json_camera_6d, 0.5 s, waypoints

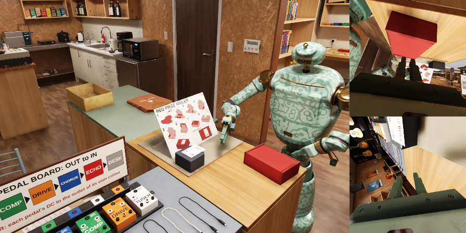R 263 128 1348, -39 76 -52, 25 63 74, 30. L 577 177 1164, -41 36 84, -82 26 -52, 12. Base. Camera 814, -2 -91 -42
{"right": {"position": [0.263, 0.128, 1.348], "rotation": [-0.889, -0.154, 0.431, 0.247, 0.631, 0.735], "gripper": 0.030}, "left": {"position": [0.577, 0.177, 1.164], "rotation": [0.406, 0.894, -0.190, -0.816, 0.262, -0.515], "gripper": 0.012}, "base": [0.000, 0.000, 0.000]}

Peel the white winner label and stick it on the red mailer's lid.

{"right": {"position": [0.170, 0.149, 1.376], "rotation": [-0.675, -0.281, 0.682, 0.372, 0.668, 0.644], "gripper": 0.030}, "left": {"position": [0.577, 0.177, 1.164], "rotation": [0.406, 0.894, -0.190, -0.816, 0.262, -0.515], "gripper": 0.012}, "base": [0.000, 0.000, 0.000]}
